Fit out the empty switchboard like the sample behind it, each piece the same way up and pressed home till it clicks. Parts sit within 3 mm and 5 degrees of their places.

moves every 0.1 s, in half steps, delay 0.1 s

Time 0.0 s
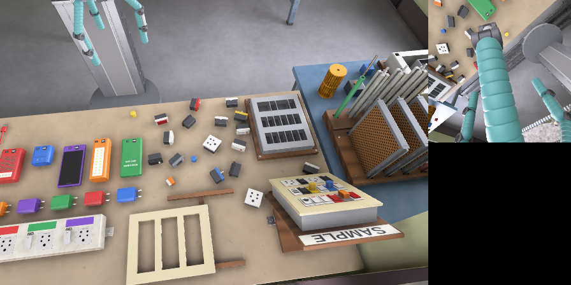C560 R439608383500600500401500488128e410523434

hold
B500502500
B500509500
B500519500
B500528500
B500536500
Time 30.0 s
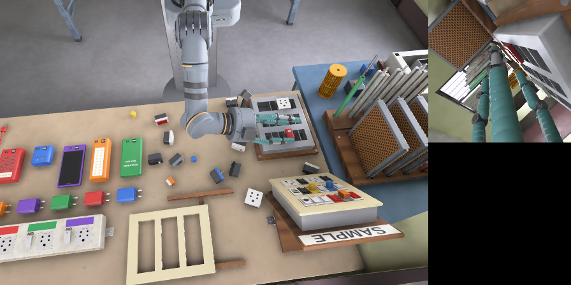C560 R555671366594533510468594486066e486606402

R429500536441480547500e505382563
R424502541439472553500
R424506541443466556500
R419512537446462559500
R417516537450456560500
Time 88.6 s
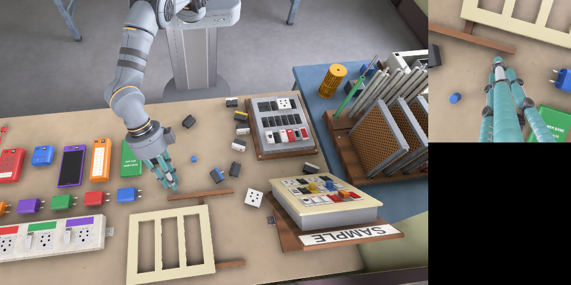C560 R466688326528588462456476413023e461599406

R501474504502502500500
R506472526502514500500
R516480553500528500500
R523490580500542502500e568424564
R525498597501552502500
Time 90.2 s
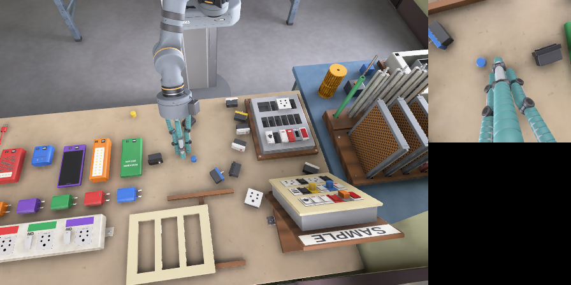C560 R473688353506588452420476446023e482579427

R500500500
R500498500
hold
hold
R500482500
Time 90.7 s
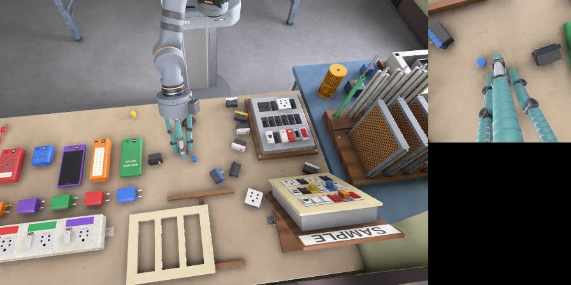C560 R473687353506588452420476446035e482579427

R500466500502502499508
R504470501509508498500
R505486503515514498500
R506494501519518497500
R507494504526524496500
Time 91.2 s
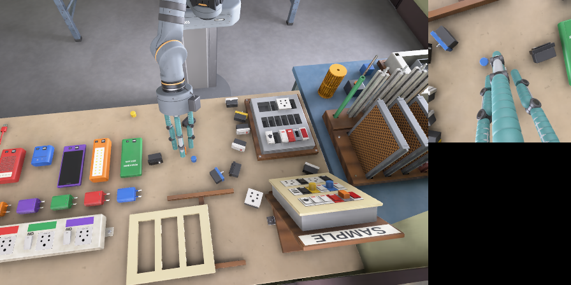C560 R474682354504591459416481450043e481574426

R509494506533536498500
R511494507541544502500
R509494506540544504500e507540448
R507494506535542507500
R505498505525530506500
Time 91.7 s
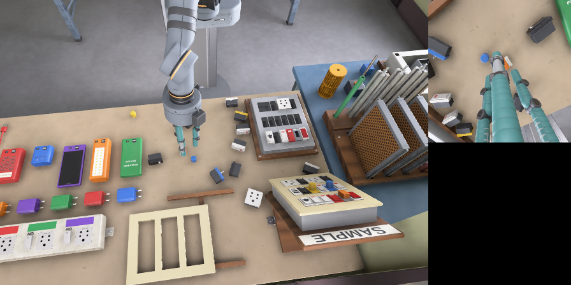C560 R476679355495599490403493478043e484584415

R507500504512514503500
hold
hold
hold
hold
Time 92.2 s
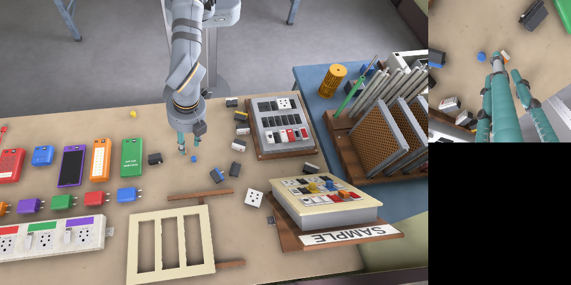C560 R477679355493600499401493488043e485587412

R502516500
R500530500
R500538498
R500536498500500498500
R500526500
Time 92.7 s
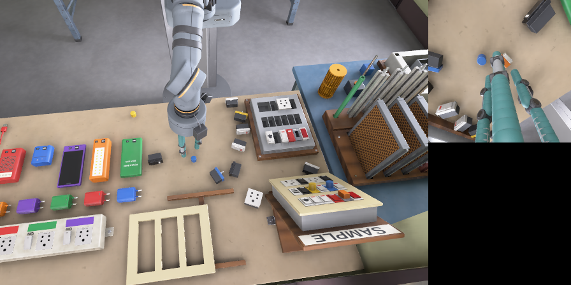C560 R477686355493600499401493488043e485590410

R498512500500500500477
R500504500
R502502500
hold
hold
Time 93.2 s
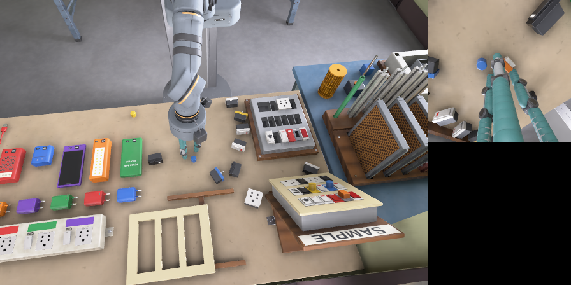C560 R477688355493600499401493488030e485591410

hold
hold
hold
hold
hold
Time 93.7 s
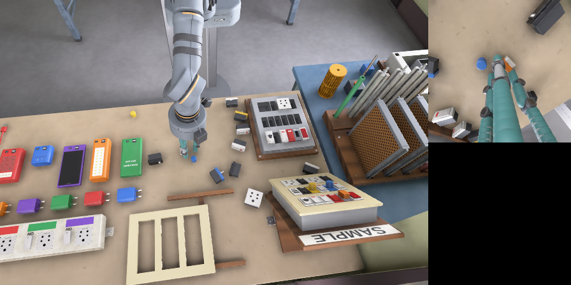C560 R477688355493600499401493488029e485591410

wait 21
R500498500
R500488500
R504476499500500498500
R530474503502500484500
R562476509504500468500
R594474511508500452500
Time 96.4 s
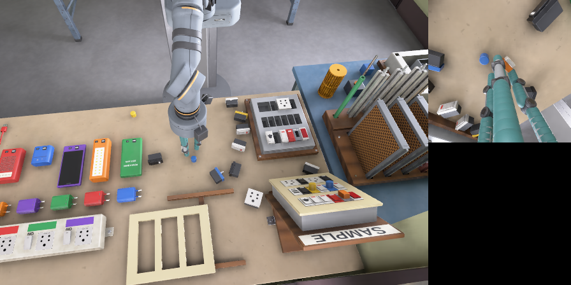C560 R482684356501600500401501488029e484588411

R620472513509500438500
R632472514509500432500
R634470515509500430500
R634466517509500430500
R632466514509500430500
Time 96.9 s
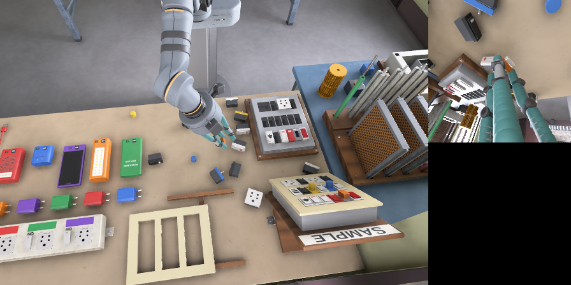C560 R515676359554584507417554489029e479592408

R631464514509500430500
R631466514509500430500
R631480514509500430500
R626496515511502433500
R604506511508502442500
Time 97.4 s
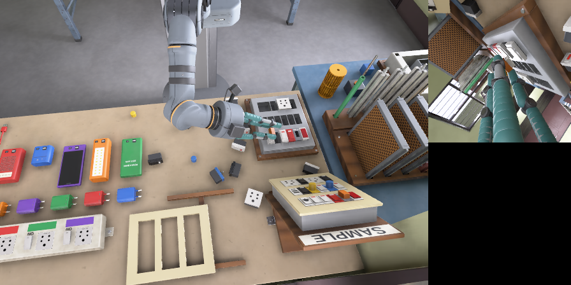C560 R550669363593535513465594495029e484611400

R576510509505502456500
R540510504504502476500
R516512502
hold
R500504502
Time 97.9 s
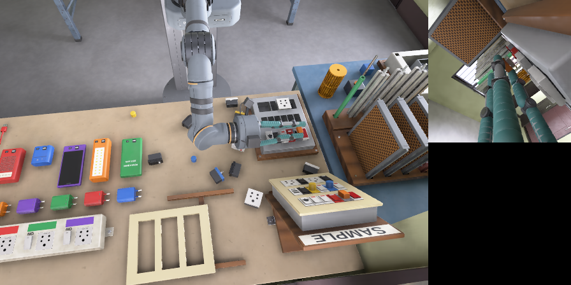C560 R564672364599509513491600499029e489625398

hold
hold
hold
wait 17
R498504500499500498500
R498506500497500495500
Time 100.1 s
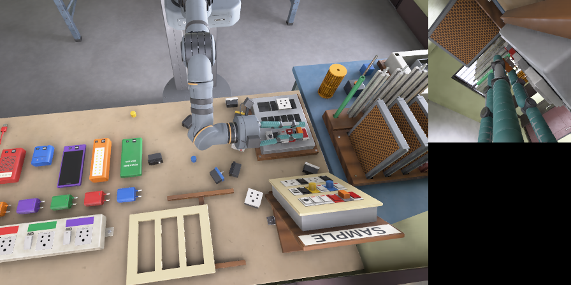C560 R564672364599509513491600499029e488626398

R498508500
R500508500500500500500
R502508500
R502508500
R502508500
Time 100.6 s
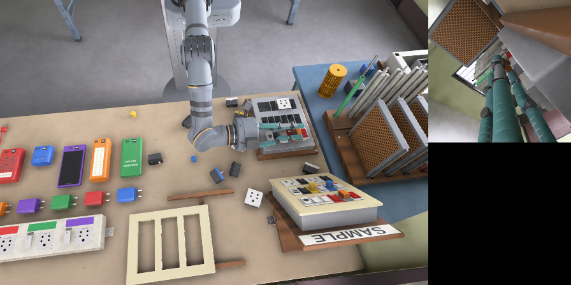C560 R564674364599508513493600498029e488628398

R500510500
R500514500
R500516500
R500516500
hold
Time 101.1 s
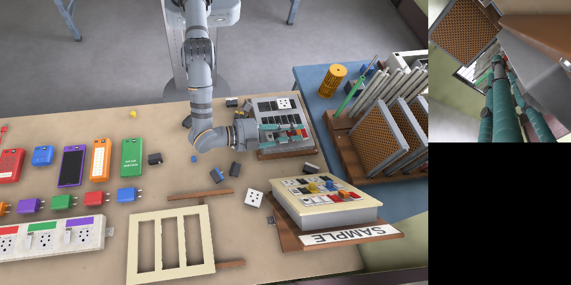C560 R564675364599506513494600498029e488631398

hold
hold
hold
hold
hold
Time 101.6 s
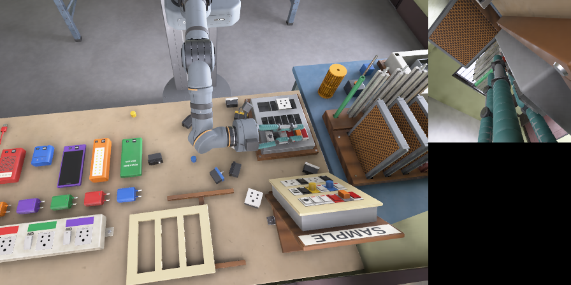C560 R564675364599507513493600498029e488631398

hold
hold
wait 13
R500506500
R500504500500500502510
R500502500500500502507
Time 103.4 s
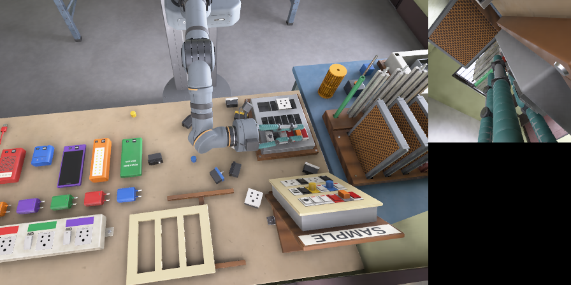C560 R564675364599507513493600498030e488630398

hold
R498502500
hold
hold
hold
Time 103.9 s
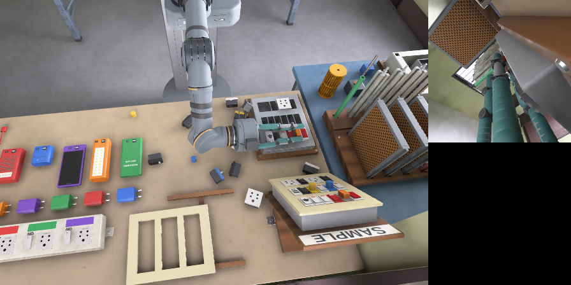C560 R563675364599508513493600498036e488630398

hold
hold
R500474500
R496452501498500501530
R478462507483496510500
R452488511464490520500
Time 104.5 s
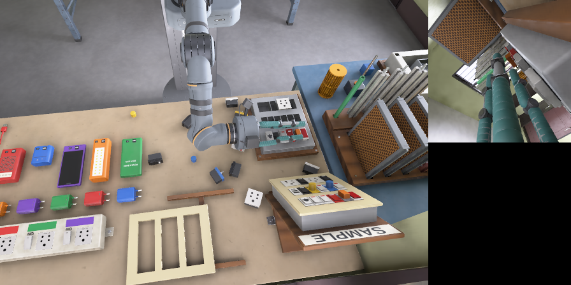C560 R563669365599509513491600496041e487620399

R424500514445482530500
R406504522433474537500
R397504526429464538500
R395506525431458538500
R395510523435452539500e489428536
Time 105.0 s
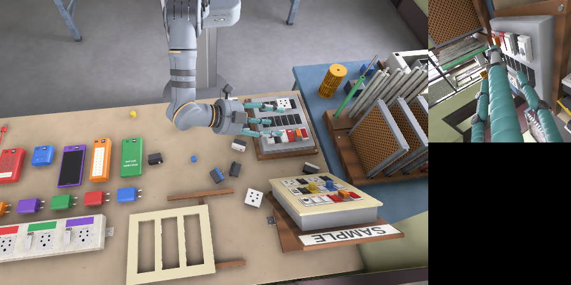C560 R540669370586547517471575441066e478596405

R395512523438446540500
R395512525443440539500
R393512523449436539500
R391514522455432540500
R393516523461428540500
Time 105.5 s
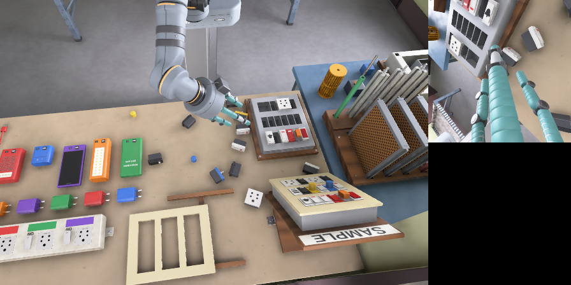C560 R511672377552583518497524403066e477581415

R393516523470426540500
R391516522475422541500
R391516522483422543500
R394516521487422542500
R411516517495434536500
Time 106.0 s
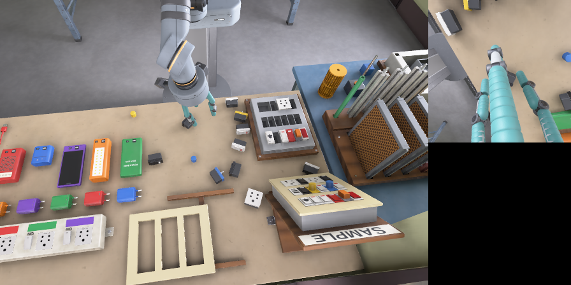C560 R482676383505599516557510419066e480573423

R435514513499452529500
R466508504500474516500
R489502501500490506500
R498500500501498502500
hold
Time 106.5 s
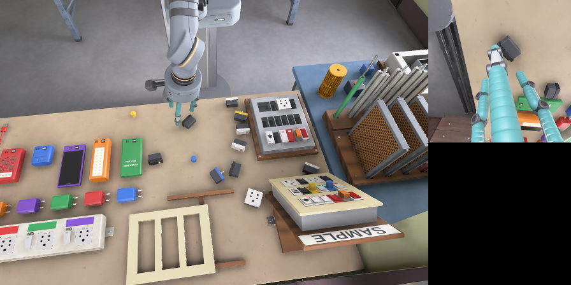C560 R470678386484598513577520439066e481572424

hold
R505516505
R506530508500498500500
R507538506
R503536503500498500500
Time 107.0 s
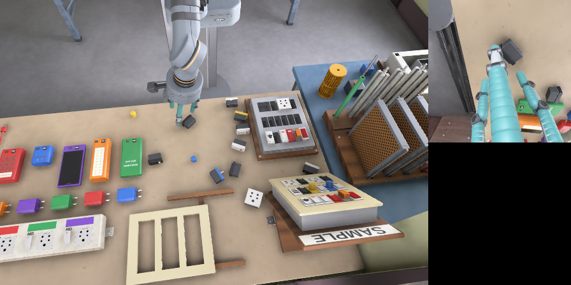C560 R471682386484598513577521440066e482574422

R502524500
R500512500500500500477
R500504500
R500502500
hold
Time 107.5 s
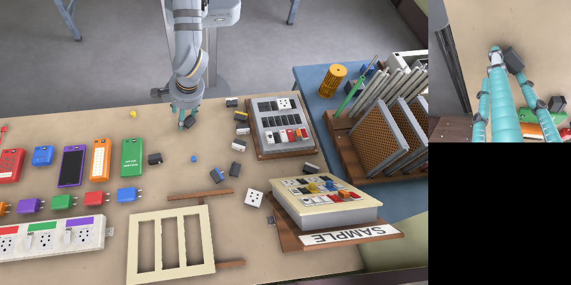C560 R471687387483598513577521440054e483575421

hold
hold
hold
hold
hold
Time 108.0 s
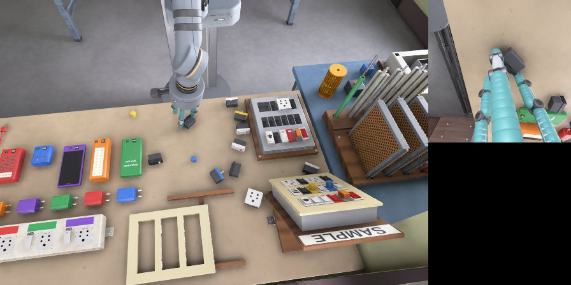C560 R471687387484598513577521440052e482575421

hold
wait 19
R500486500
R504474499500504500500
R529474493498522500500
R559482486497546497500
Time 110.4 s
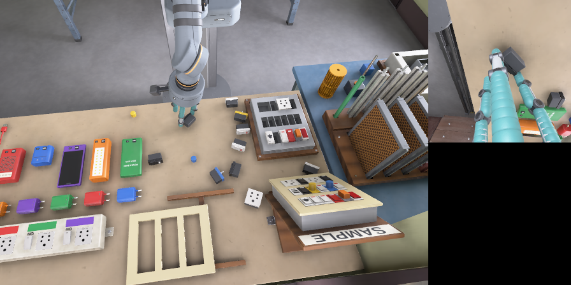C560 R474683386485598513573520435052e483574422

R592494478497574497500
R612502474499590498500
R603510476500580498500
R577516482500560498500
R540518489499534496500
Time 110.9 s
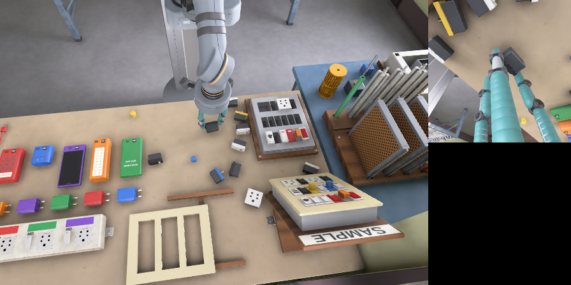C560 R499684380497598519516519403052e494581416

R511518497
R498514500
R496510499500500500500
R498504500
hold
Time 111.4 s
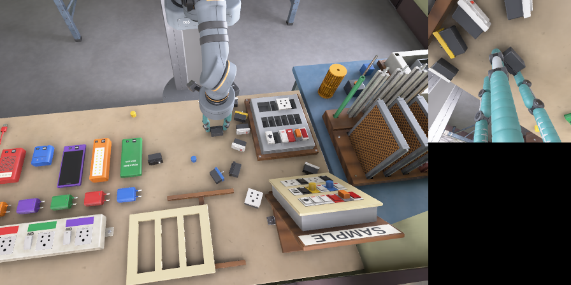C560 R500687379499598519511519402052e494583415

hold
hold
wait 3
R500500500500500500514
R500498500498500500500
R500498502490500500500
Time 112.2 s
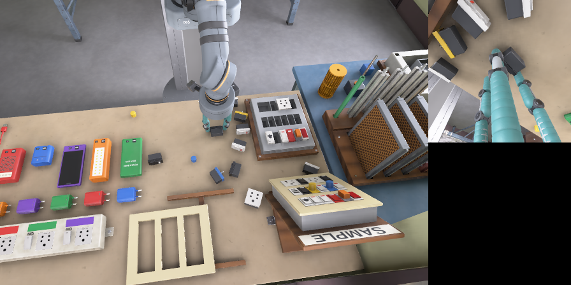C560 R500687380499598519511519402054e494582415

R500498502482500500500
R501498502472498497500e508456549
R501500502466498498500
R500498502469500499500
R498498500478500499500
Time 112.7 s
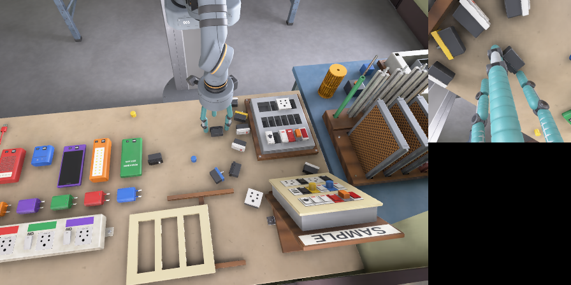C560 R500687380501600496512496401066e495572427

R498500500488498499500
hold
hold
hold
R500504498502498500500
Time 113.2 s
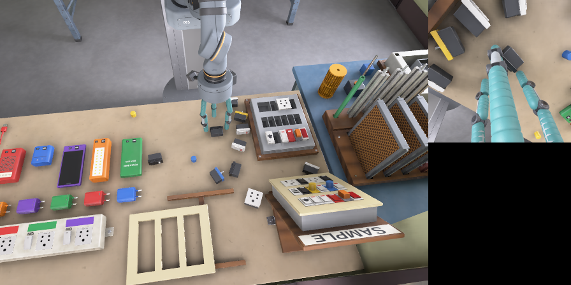C560 R500686380502599488513488402066e495570430

R500506498
R500504498500498500500
R500502498500498500477
R500502500
hold
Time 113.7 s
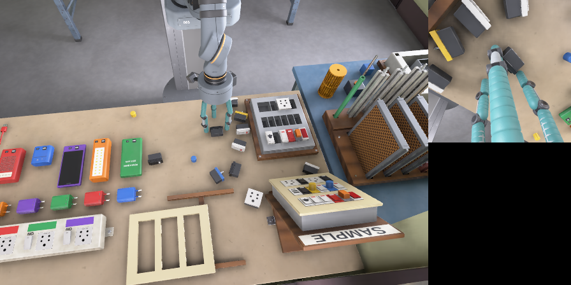C560 R500687380502599489514489402062e495571429

R500502500
hold
hold
hold
hold
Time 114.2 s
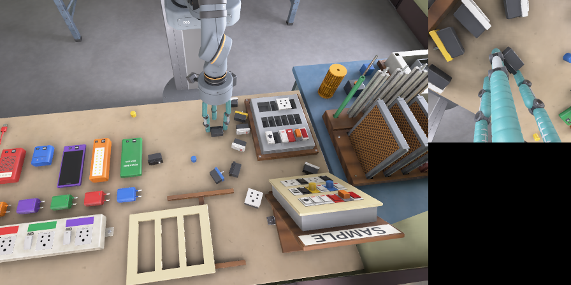C560 R500688380502599488514488402052e495571429

hold
hold
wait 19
R500488500
R504476501500504498500
R524468504502516484500
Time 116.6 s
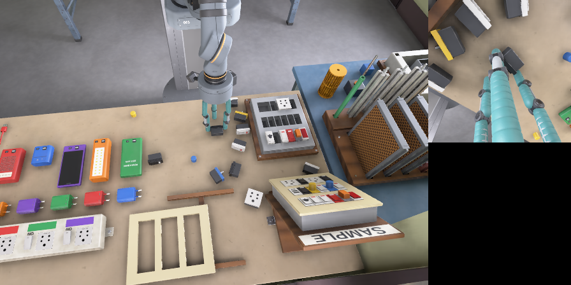C560 R500685380502599489513488402052e495570430

R547466512508530469500
R571464520518544453500
R595462524525556442500
R603460524532560438500
R603458526540560438500
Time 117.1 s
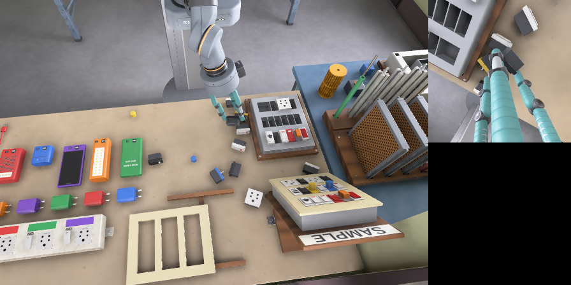C560 R521676385539592496469509405052e490568432

R601458525548556438500
R599460525554552439500
R599470525560548443500
R599480525565542446500
R599486525571534448500
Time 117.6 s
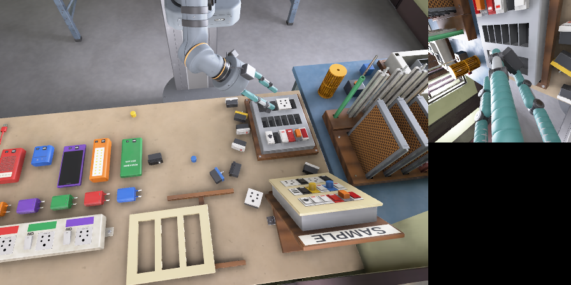C560 R548667392581558507454571448052e488576421

R595490524572528450500
R578498519562520458500
R556508516547512468500
R531516510527506482500
R509520504
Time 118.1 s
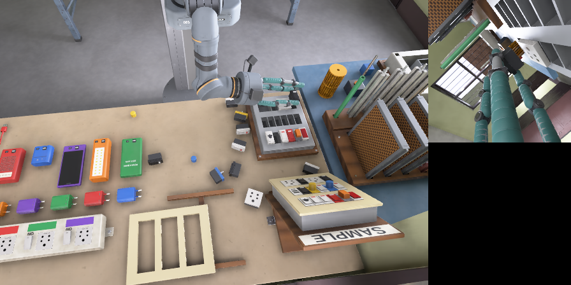C560 R566668397597522513478598496052e493595407

R501512502
R500504500
hold
hold
hold
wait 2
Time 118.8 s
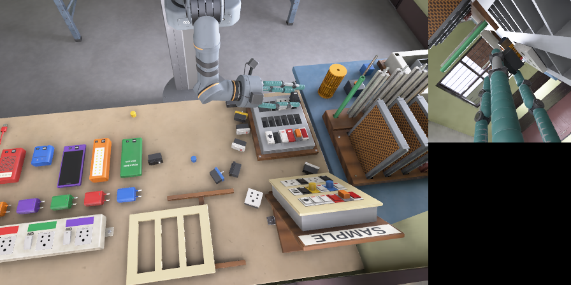C560 R566669397597522512478598496052e493597407

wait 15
R500504500
R502506500500498500500
R502508500
R500510502
R498512501
R498512500
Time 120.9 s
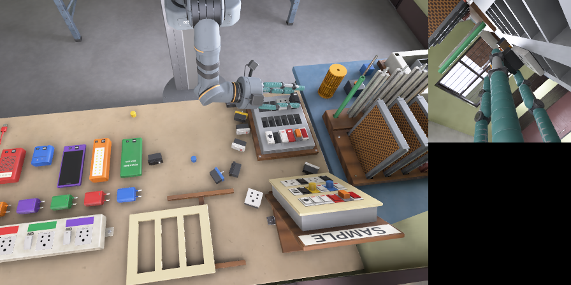C560 R566671397597522513478598496052e493599405

R500510500
R502508500
R502508500
R502510500
R500510500
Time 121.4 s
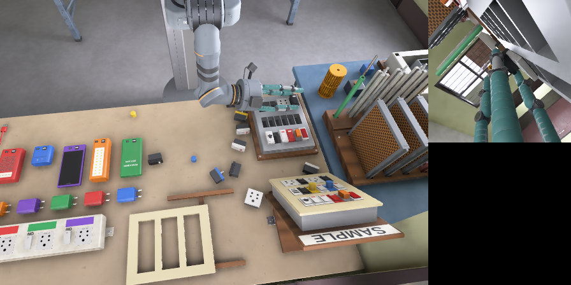C560 R566674397597522513478598496052e494601405

hold
hold
hold
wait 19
R500500500500500500510
R500502500500500500507
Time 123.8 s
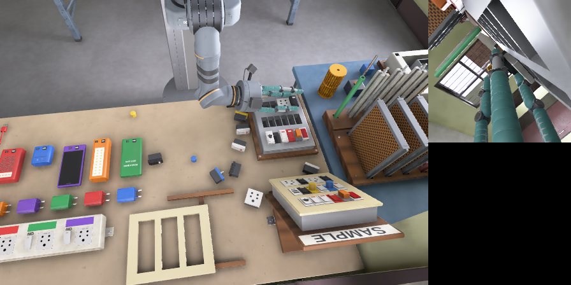C560 R566675397597522513478598496054e494602404

hold
hold
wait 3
R500484500
R499470498501502502507
R487476486511510515500
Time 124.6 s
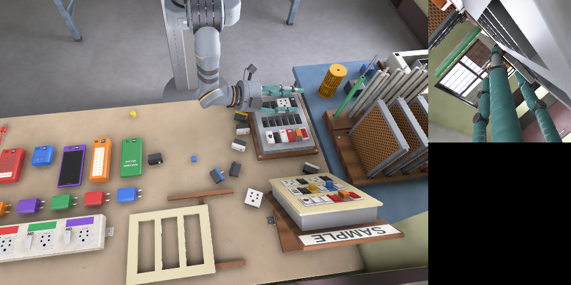C560 R566673397597522513478597497059e494599406

R474490473522520528500
R461498457533532541500
R451502447541544549500
R445502441543554552500
R444504443539560549500
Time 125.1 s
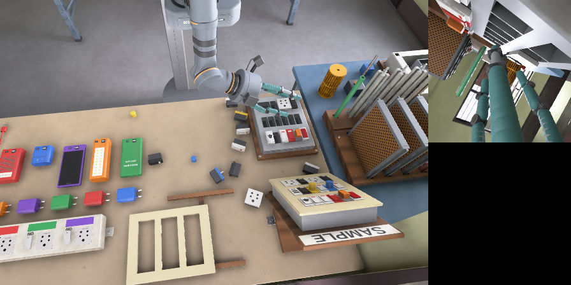C560 R556671387585552497452581533066e492579419

R448506446533562543500
R451506449527562540500
R454506452522560536500
R457508456515556531500
R461508459512554528500e539494526
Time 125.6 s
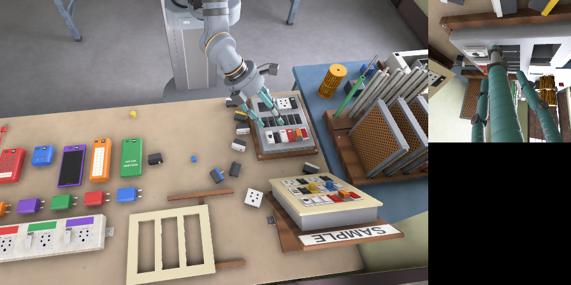C560 R542672373552582476460549578066e499569432

R461508459508554525500e548502522
R462510462505552522500e551510519
R464512464503552521500e554518515
R460512461501556523500e558528514
R458512461496558524500e563540513
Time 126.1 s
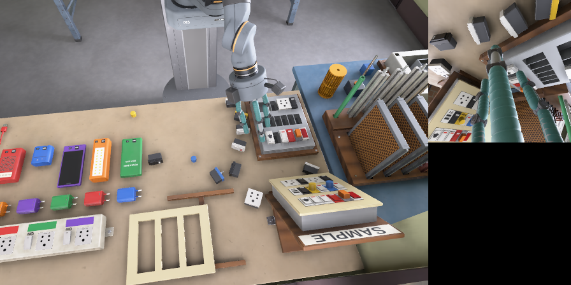C560 R531674362520591463495538592066e511572437

R456512462494558523500e562552509
R457512465490554522500e555556503
R461514468489548520500
R474510479493530513500
R489504493496512507500
